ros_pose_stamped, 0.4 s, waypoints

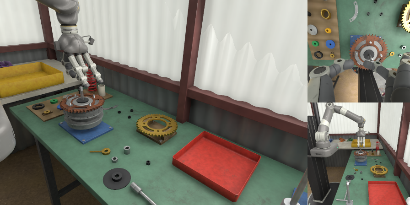R 437 217 957, 1 -2 -100, 13 -99 2, 24, tips 0 -24 158, 30 123 159, 0 22 161, -30 124 158. Base. Camera 140 -581 1243, 61 66 -44, 75 -66 5
pose: {position: {x: 0.4369, y: 0.2172, z: 0.9574}, orientation: {x: 0.998, y: 0.066, z: 0.006, w: 0.008}}
gripper: {position: 0.0235}
thumb: {thumb_x: 0.0000, thumb_y: -0.0244, thumb_z: 0.1580}
index: {index_x: 0.0303, index_y: 0.1227, index_z: 0.1589}
middle: {middle_x: 0.0000, middle_y: 0.0224, middle_z: 0.1606}
ring: {ring_x: -0.0303, ring_y: 0.1235, ring_z: 0.1581}
base: {forward: 0.0000, left: 0.0000, turn_left: 0.000}

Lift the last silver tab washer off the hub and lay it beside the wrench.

pose: {position: {x: 0.3835, y: 0.2058, z: 0.9187}, orientation: {x: 0.963, y: -0.269, z: -0.001, w: 0.004}}
gripper: {position: 0.0238}
thumb: {thumb_x: 0.0000, thumb_y: -0.0247, thumb_z: 0.1582}
index: {index_x: 0.0303, index_y: 0.1256, index_z: 0.1559}
middle: {middle_x: 0.0000, middle_y: 0.0225, middle_z: 0.1605}
ring: {ring_x: -0.0303, ring_y: 0.1262, ring_z: 0.1561}
base: {forward: -0.0001, left: 0.0000, turn_left: 0.000}
